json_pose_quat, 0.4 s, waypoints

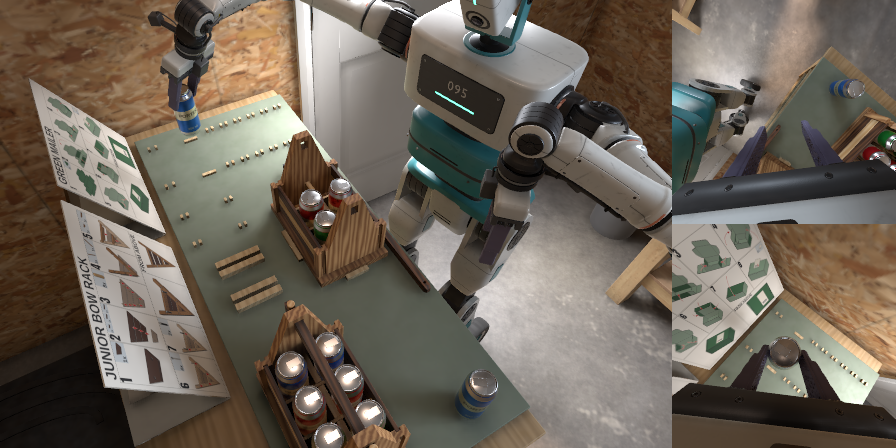R 487 -558 237, 13 -39 -91, -95 -31 -1, 56. L 329 240 276, 0 0 -100, 86 51 0, 64. Base. Camera 883 425 967, -43 -46 -78, -73 68 0
{"right": {"position": [0.487, -0.558, 0.237], "rotation": [0.120, 0.791, -0.576, 0.169], "gripper": 0.056}, "left": {"position": [0.329, 0.240, 0.276], "rotation": [0.001, -0.494, -0.870, -0.001], "gripper": 0.064}, "base": [0.000, 0.000, 0.000]}

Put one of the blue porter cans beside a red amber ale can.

{"right": {"position": [0.460, -0.425, 0.302], "rotation": [0.126, 0.775, -0.597, 0.165], "gripper": 0.050}, "left": {"position": [0.329, 0.241, 0.276]}}
